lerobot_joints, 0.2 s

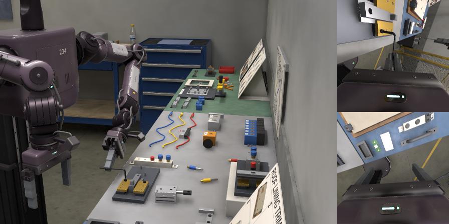R joints -22 121 15 123 -65 18 138, 384 -342 211, 0 0 -100, 0 -100 0, 110. L joints 37 76 -95 131 -5 2 -56, 277 57 80, 20 -83 -52, 12 -50 86, 4. Torso joints 809. Base. Camera 1018 -998 694, -41 86 -31, 90 43 -1
{"right_j1.pos": -22.2, "right_j2.pos": 121.1, "right_j3.pos": 14.7, "right_j4.pos": 123.5, "right_j5.pos": -65.0, "right_j6.pos": 18.0, "right_j7.pos": 137.6, "right_grip.pos": 100, "left_j1.pos": 37.2, "left_j2.pos": 76.0, "left_j3.pos": -94.9, "left_j4.pos": 130.6, "left_j5.pos": -5.4, "left_j6.pos": 2.4, "left_j7.pos": -55.5, "left_grip.pos": 4, "t1.pos": 809.4, "forward.pos": 0.0, "left.pos": 0.0, "turn_left.pos": 0.0}

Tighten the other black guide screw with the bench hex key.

{"right_j1.pos": -22.2, "right_j2.pos": 121.1, "right_j3.pos": 14.7, "right_j4.pos": 123.5, "right_j5.pos": -65.0, "right_j6.pos": 18.0, "right_j7.pos": 137.6, "right_grip.pos": 100, "left_j1.pos": 37.1, "left_j2.pos": 75.6, "left_j3.pos": -95.0, "left_j4.pos": 130.2, "left_j5.pos": -5.2, "left_j6.pos": 2.3, "left_j7.pos": -55.7, "left_grip.pos": 0, "t1.pos": 809.4, "forward.pos": -0.1, "left.pos": 0.1, "turn_left.pos": 0.0}
